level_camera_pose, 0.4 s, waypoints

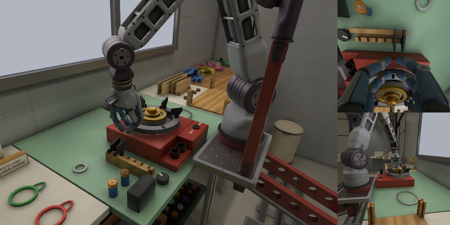R -111 366 646, 7 98 16, -90 -1 44, 8, tips 18 -12 147, 18 12 146, -18 12 146, -18 -12 147. Base. Camera 486, 3 43 90, 100 -6 0
R472591411507598516410499544008t500500500i500500500m500500500r500500500 B500500500

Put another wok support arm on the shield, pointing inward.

R468599404509599515413500550007t500501500
